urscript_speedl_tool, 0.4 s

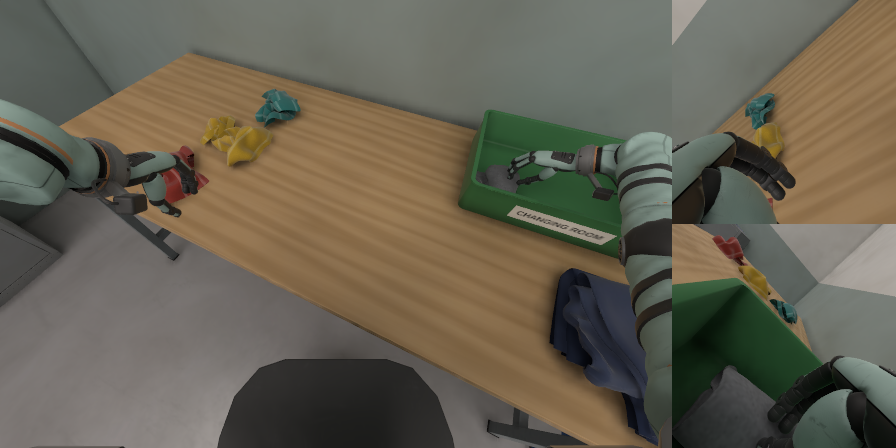R 460 475 452, -26 95 18, -77 -31 55, 14, tips 13 26 104, 18 52 105, 4 53 105. L -249 323 260, 0 100 0, -17 0 -99, 34, tips 13 -16 104, 18 -63 105, 3 -62 105. Base. Head 0 48. Camera 535, 0 84 55, 100 0 0

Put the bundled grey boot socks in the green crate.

speedl(in_tool([0.002, -0.001, 0.036, 0.00, 0.00, 0.00]), a=5) # right
rq_move(212) # right
set_thumb([0.000, 0.000, 0.000]) # right
set_index([0.000, 0.000, 0.000]) # right
set_middle([0.000, 0.000, 0.000]) # right
speedl(in_tool([0.000, 0.000, 0.000, 0.00, 0.00, 0.00]), a=5) # left
rq_move(147) # left
set_thumb([0.000, 0.000, 0.000]) # left
set_index([0.000, 0.000, 0.000]) # left
set_middle([0.000, 0.000, 0.000]) # left
set_base([0.000, 0.000, 0.000])
set_head([0.00, 0.00])
